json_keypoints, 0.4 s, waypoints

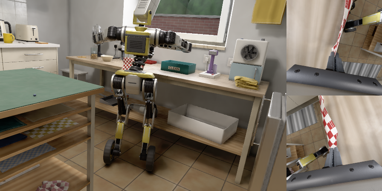R 333 11 855, 13 44 -89, 88 -47 -10, 2. L 437 230 862, -21 -5 -98, -90 40 18, 2. Base. Camera -1658 -289 1121, 95 13 -28, 16 -98 8
{"right": {"points": [317.5, -42.2, 961.7, 323.3, 15.8, 856.2, 343.0, 5.3, 853.9]}, "left": {"points": [462.2, 235.5, 979.2, 426.8, 234.0, 864.0, 446.5, 225.2, 860.1]}, "base": [0.0, 0.0, 0.000]}

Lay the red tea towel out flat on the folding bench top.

{"right": {"points": [415.2, -43.1, 949.9, 411.6, -14.4, 832.8, 426.7, -31.8, 830.4]}, "left": {"points": [552.9, 189.5, 949.3, 517.4, 195.2, 834.4, 535.2, 187.3, 830.2]}, "base": [-0.1, -0.1, 0.000]}
